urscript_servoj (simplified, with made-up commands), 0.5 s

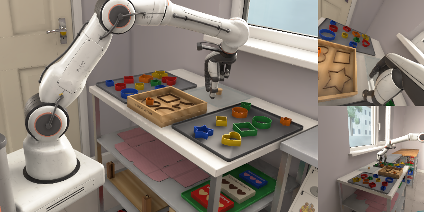R joints 30 30 75 16 82 -109, 675 -192 933, -1 3 -100, 72 69 1, 29, tips 21 32 177, 22 102 178, 9 62 105, -14 57 94, -30 56 85. Torso joints 384. Base. Camera -435 -804 1391, 72 57 -39, 63 -78 3
servoj([0.5195, 0.5235, 1.3104, 0.2718, 1.4366, -1.9070])
rq_move(201)
set_thumb([0.021, 0.032, 0.177])
set_index([0.022, 0.102, 0.178])
set_middle([0.009, 0.062, 0.105])
set_ring([-0.014, 0.057, 0.094])
set_little([-0.030, 0.056, 0.085])
set_torso([0.384])
set_base([0.000, 0.000, 0.0000])

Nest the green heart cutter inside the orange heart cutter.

servoj([0.5692, 0.8155, 0.8564, 0.2148, 1.4594, -1.6940])
set_thumb([0.022, 0.032, 0.177])
set_index([0.022, 0.101, 0.178])
set_middle([0.009, 0.061, 0.105])
set_ring([-0.014, 0.057, 0.093])
set_little([-0.030, 0.055, 0.085])
